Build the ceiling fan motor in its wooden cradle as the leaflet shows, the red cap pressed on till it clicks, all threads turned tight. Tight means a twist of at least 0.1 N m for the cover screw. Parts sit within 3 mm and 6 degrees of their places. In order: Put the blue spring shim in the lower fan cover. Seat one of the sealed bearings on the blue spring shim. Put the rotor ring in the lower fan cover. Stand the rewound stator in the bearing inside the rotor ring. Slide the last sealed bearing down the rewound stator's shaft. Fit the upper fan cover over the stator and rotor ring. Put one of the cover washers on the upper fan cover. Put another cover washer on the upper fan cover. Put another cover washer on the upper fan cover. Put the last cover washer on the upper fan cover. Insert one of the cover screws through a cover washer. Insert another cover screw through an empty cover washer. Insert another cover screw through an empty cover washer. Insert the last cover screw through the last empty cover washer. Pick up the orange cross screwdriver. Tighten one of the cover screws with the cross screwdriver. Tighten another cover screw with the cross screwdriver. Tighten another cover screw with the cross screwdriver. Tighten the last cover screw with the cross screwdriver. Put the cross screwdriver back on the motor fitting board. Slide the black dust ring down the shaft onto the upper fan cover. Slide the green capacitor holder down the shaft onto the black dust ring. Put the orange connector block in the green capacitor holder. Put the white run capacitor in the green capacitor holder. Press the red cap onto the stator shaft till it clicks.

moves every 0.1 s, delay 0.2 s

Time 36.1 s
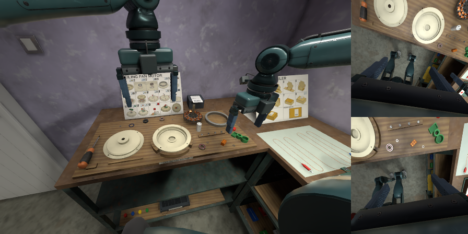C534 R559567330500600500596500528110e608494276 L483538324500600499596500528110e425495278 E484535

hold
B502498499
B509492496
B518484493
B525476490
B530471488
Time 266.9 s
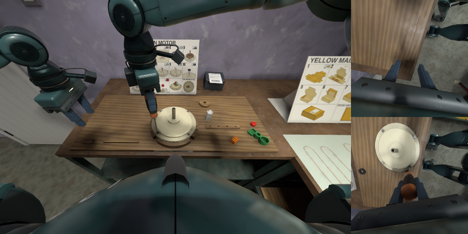C548 R481564321501600500530500404029e551494302 L424575317501600500500500400046e371518264 E500548

R500496500500454500500
R500500500500444500500e505514510
R500500501500442501500
R501500500501441501500e504514508
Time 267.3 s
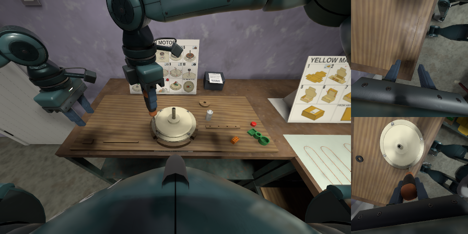C548 R480562320500600500565500424029e553496303 L424574317501600500500500400046e371518263 E500548

R501500500501441500500
R500500500501441500500e501513507
R500500500500441500500
R500500500500441500500
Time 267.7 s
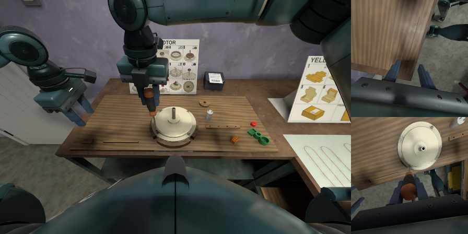C548 R480561320500600500600500502029e555502306 L424574317501600500500500400046e371518263 E500548

R500500501500441500500e500512505
R500500500501441500500
R500500500501441500500
R500500500500441500500e500511504
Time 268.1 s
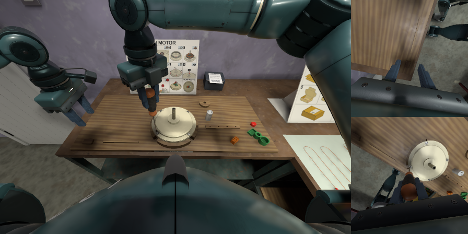C548 R480562321500600499562501578029e555508309 L424575317501600500500500400046e371518263 E500548

R500500500500441500500
R500500500501441500500e499510503
R500500500500441501500
R501500500500441500500e500508502
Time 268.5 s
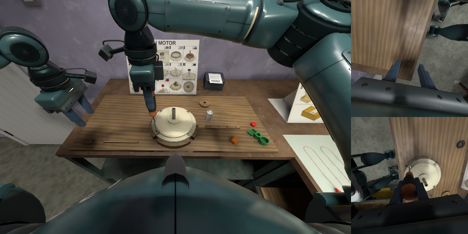C548 R480562320500600500479500598029e555513311 L424575317501600500500500400046e371518263 E500548

R500500500500441500500
R500500499501441500500e499507502
R500500500501441501500
R501500500500441501500e500507502
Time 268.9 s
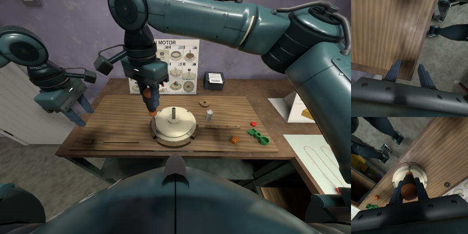C548 R480561320501600500411501547029e554517312 L424575317501600500500500400046e371518263 E500548

R500500500500441500500
R500500500500441500500
R500500500501441500500e499505501
R500500500500441501500
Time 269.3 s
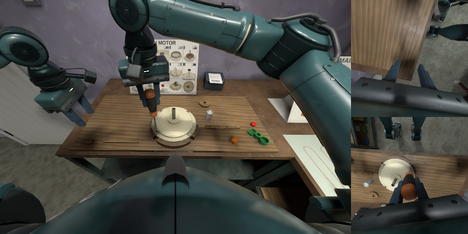C548 R480562320501600500408500461029e554520313 L424575317501600500500500400046e371518263 E500548

R500500500500444501500
R500500500500465500500
R500500500500487500500
hold
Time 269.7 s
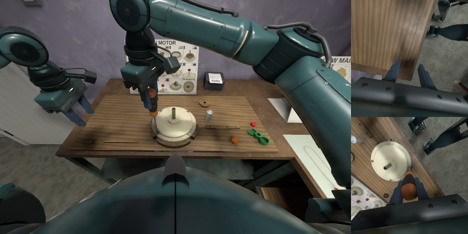C548 R480562320500600500465500406029e554524313 L424575317501600500500500400046e371518263 E500548

hold
R500506500
R500512501500504500500e503501500
R500510501500524500500
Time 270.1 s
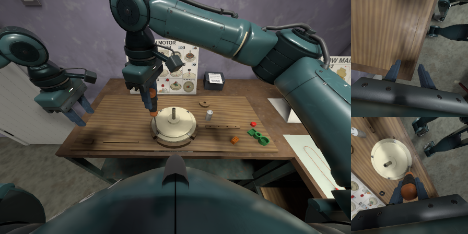C548 R480562320500600500470500405029e554524314 L424575317501600500500500400046e371518263 E500548

R500504500500546499500
R500504500500558499500
R500504500500560500500
R500504500500559500500e502494499
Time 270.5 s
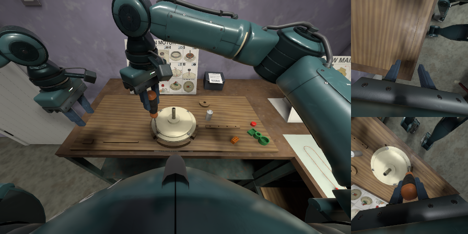C548 R480564321500600500431500428029e554523314 L424574317501600500500500400046e371518264 E500548

R499504500500560500500e501493499
R499504500499560500500e501494499
R499504500499560500500e501495499
R499504500500560501500e502496499
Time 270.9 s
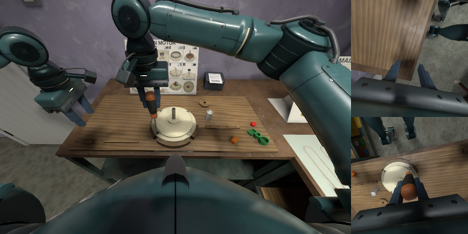C548 R480564321501600501400501507029e554521313 L424575317501600500500500400046e371519264 E500548

R499504499500560501500e503493498
R498504500500560501500
R498504500500560501500
R498504500500560501500e503493498
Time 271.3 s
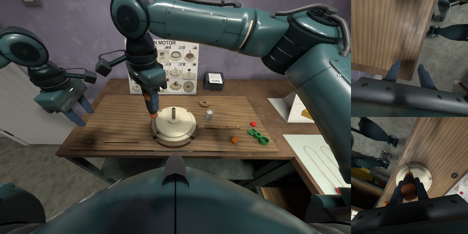C548 R481564320501600501442500582029e554517312 L424575317501600500500500400046e371518264 E500548

R498504500500560501500e502492498
R498504501500559501500e502491497
R498504501500560502500
R498504501500561502500
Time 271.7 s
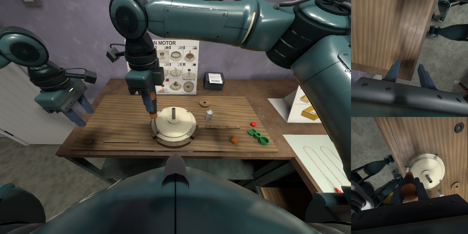C548 R480564320502600500526499597029e554514311 L424575317501600500500500400046e371519264 E500548

R498504501501558501500
R500500501500480500500e500502501
hold
hold
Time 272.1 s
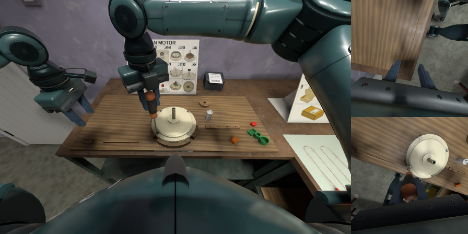C548 R480564320502600500585499553029e554510310 L424575317501600500500500400046e371518264 E500548

R500500500
hold
R500497500
R500489500
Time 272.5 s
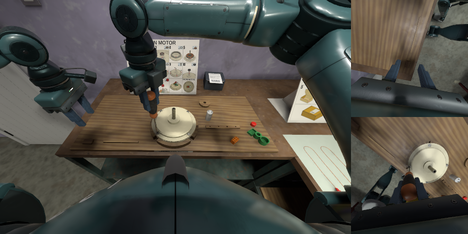C548 R481564320501600500559500581029e554512310 L424575317501600500500500400046e371518263 E500548

R500484502500489500500
R500484505501468500500
R500494511500451500500e498507502
R500496521500445500500e497508502
